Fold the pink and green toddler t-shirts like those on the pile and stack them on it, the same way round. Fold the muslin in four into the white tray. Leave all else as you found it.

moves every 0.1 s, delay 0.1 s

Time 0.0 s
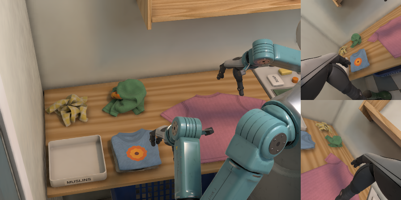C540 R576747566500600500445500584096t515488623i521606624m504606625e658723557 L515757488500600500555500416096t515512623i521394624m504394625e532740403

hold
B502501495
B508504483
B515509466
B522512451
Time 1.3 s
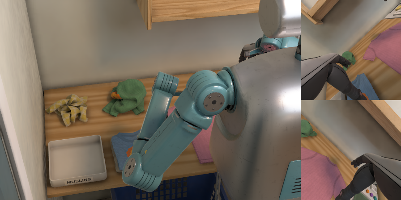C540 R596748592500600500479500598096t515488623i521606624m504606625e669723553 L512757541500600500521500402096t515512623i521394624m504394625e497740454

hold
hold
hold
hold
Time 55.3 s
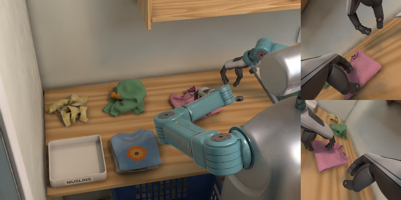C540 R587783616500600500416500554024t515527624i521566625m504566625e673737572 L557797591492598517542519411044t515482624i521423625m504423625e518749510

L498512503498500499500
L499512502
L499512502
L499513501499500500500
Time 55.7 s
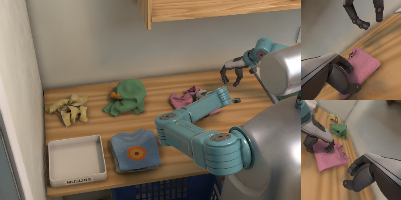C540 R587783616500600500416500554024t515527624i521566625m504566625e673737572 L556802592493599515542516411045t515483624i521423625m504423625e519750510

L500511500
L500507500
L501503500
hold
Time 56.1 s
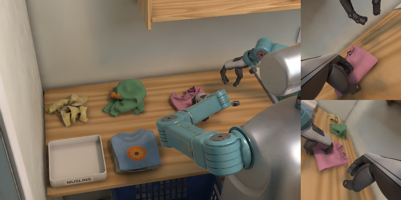C540 R587783615500600500416500554024t515527624i521566625m504566625e673737572 L556806592493599514542515411045t515483624i521423625m504423625e520752509

hold
L500501501502500500500t501497500i500503500m500503500
L499501502503500501500t501495500i500505500m500505500
L498501502503500501500i500505500m500505500
L499502503503500502500t500496500i500505500m500505500
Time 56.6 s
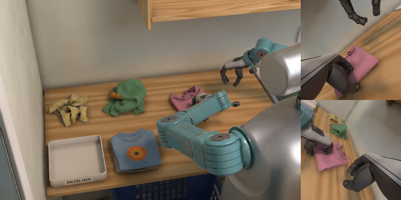C540 R587783615500600500416500554024t515527624i521566625m504566625e673737572 L556806592493598516542518411041t515481624i521425625m504425625e520752509

L499502502503500502500t500496500i500505500m500505500
L499502502503500502500i500505500m500505500
L498502503504500501500t500496500i500505500m500505500
L498502503504500501500t500496500i500506500m500505500
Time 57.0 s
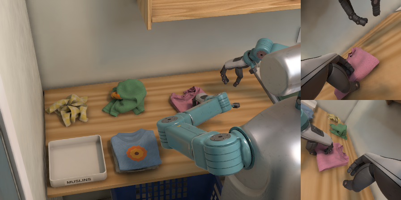C540 R587783615500600500416500554024t515527624i521566625m504566625e673737572 L556806593490597520542522412031t515477624i521431626m504431625e520753509

L498502502503500502500t500496500i500506500m500505500
L498502502503500502500t500496500i500506500m500505500e501499501
L498502503503500502500t500496500i500506500m500505500
L498502503503500502500t500496500i500506500m500505500
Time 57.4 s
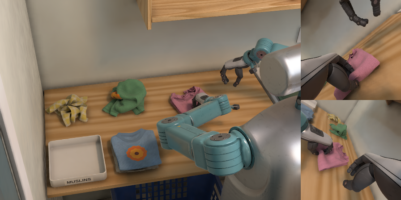C540 R587783615500600500416500554024t515527624i521566625m504566625e673737572 L555806595489596525541527413020t515473624i521438626m504437626e520753508

Lt500496500i500507499m500506499
L499502501501499500500t500496500i500507499m500506499
Lt500495500i500507500m500505500
Lt500495500i500506500m500505500
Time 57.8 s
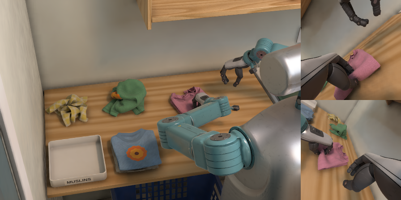C540 R587783615500600500416500554024t515527624i521566625m504566625e673737572 L555806596487595528541531414010t515469624i521445626m504444625e521753508

Lt500494500i500507499m500505500
Lt500493500i500507498m500506500
Lt500497499i500504499m500507499
L500503499t500490497i499507497m500505497
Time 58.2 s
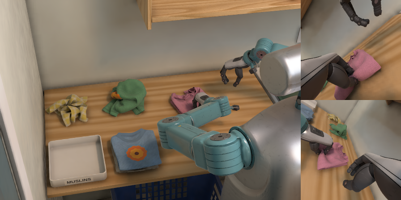C540 R587783615500600500416500554024t515527624i521566625m504566625e673737572 L554806596487595528541531414006t515468626i522448626m504447627e521753508

Lt502476492i498516494m500509495
L500503499t504464485i497522489m501512493
Lt504461482i496524488m501513493
hold
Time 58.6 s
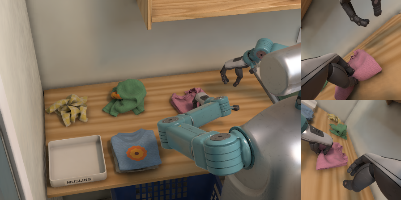C540 R587783615500600500416500554024t515527624i521566625m504566625e673737572 L554806596487595528541531414002t516467625i523450626m504449626e521753508

hold
hold
hold
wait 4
R495500497500497500500t500496500i500504500m500504500 L501500497
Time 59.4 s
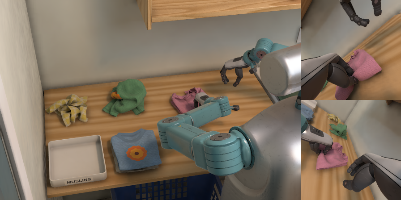C540 R587783615500600500416500554024t515527624i521566625m504566625e673737572 L554806596487595528541531414002t515466625i521450626m507449626e521753508

R488501493500492500500t500494500i500506500m500506500 L503498494
R480503487500486500500 L505497489
R474505483500482500500 L506497485
R472508481500481500500 L507498484
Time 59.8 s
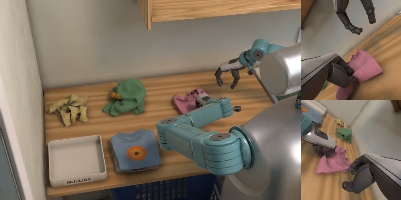C540 R581784611500600500409500541035t515522624i521572625m504572625e670738572 L556805592487595528541531414002t515466625i521450625m507449626e520754508

R471510480500480500500 L507499484
R471511480500480500500 L508500483e496502497
R471512479500480500500e472503499 L508500483
R469514478500480500500 L508500483
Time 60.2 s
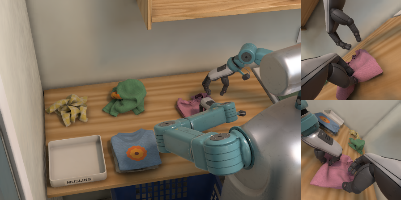C540 R569788603500600500401500513036t515521624i521572625m504572625e659740572 L559804585487595528541531414002t515466625i521450625m507449626e518755506

R467515478500480500500 L508500482
R469519478500480500500 L509500481
R474522480500481500500 L509500482
R484524487500485500500 L507500485
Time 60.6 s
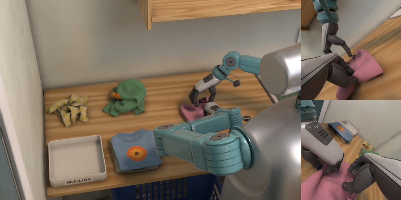C540 R555795593500600500401500483036t515521624i521572625m504572625e644743570 L563804577487595528541531414002t515466625i521450625m507449626e517757504

R493521494501490500500 L505500489
R498514500 L505500491
R498506504500499500500 L505500491499500500500e499499500
R498501506 L505500491
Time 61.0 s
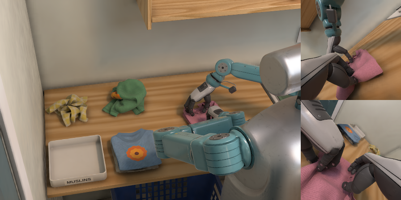C540 R552803591501600500404501471036t515521624i521572625m504572625e635746566 L565804572487595528541531414002t515466625i521450626m507449626e517759503

R497500505 L504500491499500500500
R497501506 L505500490499500499500
R497500506 L504500490499500499500
R498500506 L504500490
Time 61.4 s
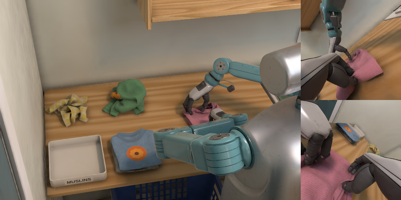C540 R551803594500600500404500471036t515521624i521572625m504572625e631744565 L567804568488596526542529414002t515466625i521450626m507449626e517759502

R497501506 L505500490498500500500
R497501506 L505500490
R497500506 L504500491499501499500
R497500506 L504501491499500499500
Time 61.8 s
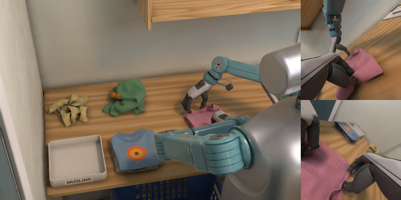C540 R550803596500600500404500471036t515521624i521572625m504572625e627743563 L569804564488596525542527413002t515466625i521450626m507449626e518761501

R498499505 L504500491
R501492505500502500500 L503500494499500500500
R505482504500504500500 L501500498
R512477505501506500500
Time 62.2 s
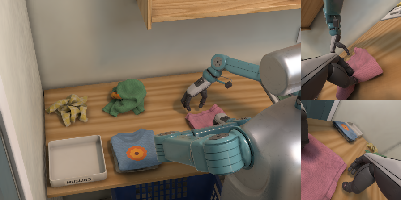C540 R550801598500600500404500473036t515521624i521572625m504572625e624741562 L571804561489597523542526413002t515466625i521450626m507449626e518762501

R518475504500508500500
R524476504500509500500e543495517
R529478505500509500500 L500499500e499497503
R534482505499509500500
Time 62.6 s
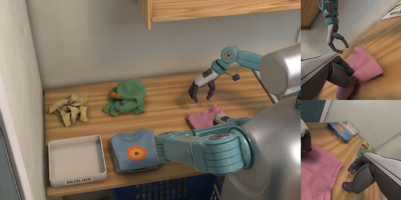C540 R558790600501600501401501485036t515521624i521572625m504572625e640740569 L571804561489597523542526413002t515466625i521450626m507449626e518762501

R537483506499510500500
R542487507500510500500
R545490507500509500500
R541494505499507500500
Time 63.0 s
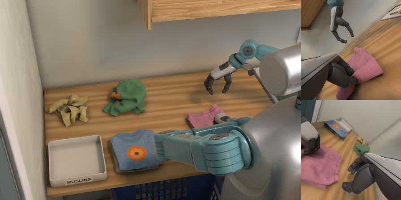C540 R575784603500600501400500499036t515521624i521572625m504572625e659738573 L571804561489597523542526413002t515466625i521450626m507449626e518761501

R531497504499505500500 L500499500
R517500502
hold
R500500500500500500500
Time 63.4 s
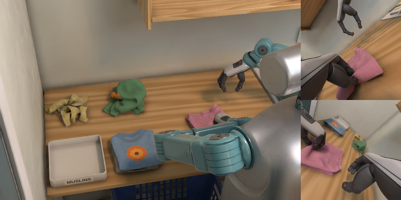C540 R586783605500600500400500505036t515521624i521572625m504572625e672738572 L571804561489597523542526413002t515466625i521450626m507449626e518761501

hold
hold
L500496501
L500491501
L499483503
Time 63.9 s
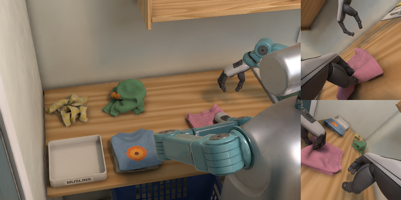C540 R586783605500600500400500506036t515521624i521572625m504572625e672738572 L571802561489597523542526413002t515466625i521450626m507449626e518761502

L497477505500501500500
L496473507
L496472508e496485508
L495472509499501500500e495483509
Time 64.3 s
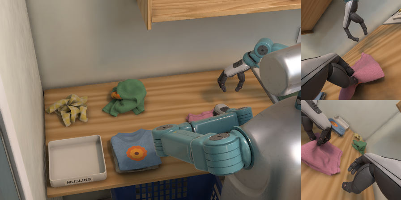C540 R586783605500600500400500506036t515521624i521572625m504572625e672738572 L569792564489597524541526413002t515466625i521450626m507449626e516757503

L495472511498502499500e494483507
L493473512498502499500e494484506
L493473513498502499500
L492473513498502499500
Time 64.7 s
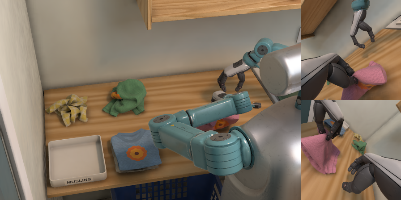C540 R586783605500600500400500506036t515521624i521572625m504572625e672738572 L567781568491597521539523411002t515466625i521450626m507449626e514750507

L492473514498503499500
L491474514498503500500
L491474514498503499500
L490474514498504499500
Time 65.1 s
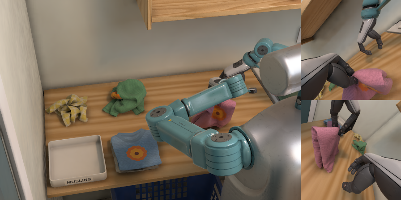C540 R586783605500600500400500505036t515521624i521572625m504572625e672738572 L563769574493598518536520409002t515466625i521450626m507449626e512744509

L489475514497504499500e494481503
L489476513497504499500e494481503
L490478512498503499500
L492484509499502499500
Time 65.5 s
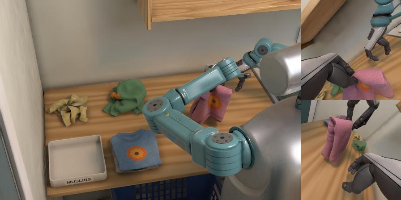C540 R586783605500600500400500506036t515521624i521572625m504572625e672738572 L559759579495599515531515406002t515466625i521450625m507450626e510736510

L495489506499502500500
hold
L500498501
hold
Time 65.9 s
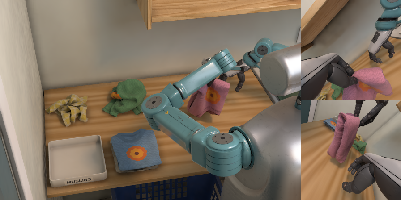C540 R586783605500600500400500505036t515521624i521572625m504572625e672738572 L557755582496599513529514405002t515466625i521450625m507450626e509733511

hold
hold
hold
hold
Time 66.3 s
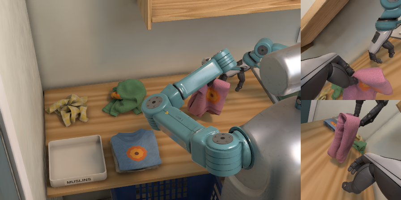C540 R586783605500600500400500505036t515521624i521572625m504572625e672738572 L557755582496599514529514405002t515466625i521450625m507450626e509733511

hold
hold
hold
hold
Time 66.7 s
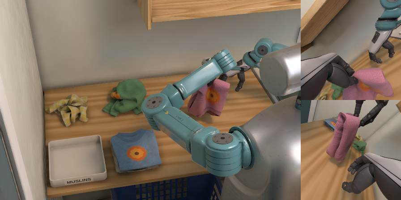C540 R586783605500600500400500506036t515521624i521572625m504572625e672738572 L557755582496599514529514405002t515466625i521450625m507450626e509733511

hold
hold
hold
hold
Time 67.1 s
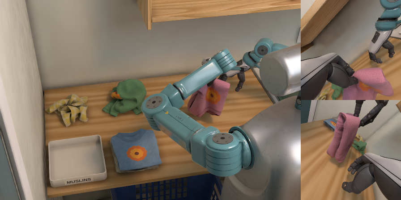C540 R586783605500600500400500505036t515521624i521572625m504572625e672738572 L557755582496599514529514405002t515466625i521450625m507450626e509733511

hold
hold
hold
hold
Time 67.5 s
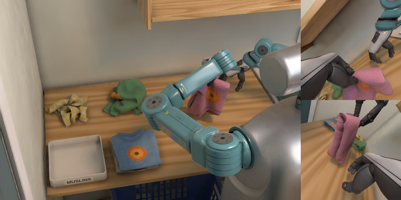C540 R586783605500600500400500505036t515521624i521572625m504572625e672738572 L557755582496599514529514405002t515466625i521450625m507450626e509733511

hold
hold
L499500500
L498500500499502500500
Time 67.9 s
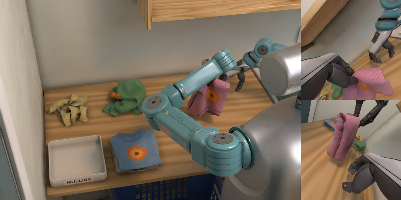C540 R586783605500600500400500505036t515521624i521572625m504572625e672738572 L557755582496599514529514405002t515466625i521450626m507450626e509733511

L497500500498504500500
L495499500498505500500
L493498500497507500500
L491498500496509500500
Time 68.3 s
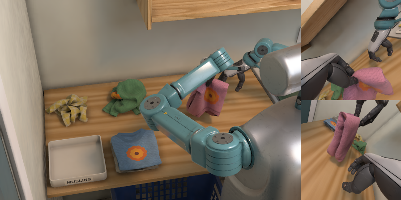C540 R586783605500600500400500505036t515521624i521572625m504572625e672738572 L556755582497599511523512403002t516466625i521450625m507450626e508733510

L490498500496511500500
L489498500495513500500
L487499500494515500500
L485498500493516500500
